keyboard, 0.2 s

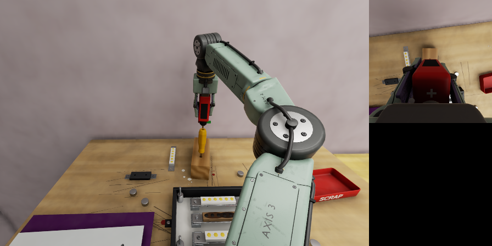R 77 282 618, 3 98 20, 99 -1 -11, 41. Base. Camera 513, 0 48 88, 100 0 0

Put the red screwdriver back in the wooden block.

> a1 f10 s1 x12
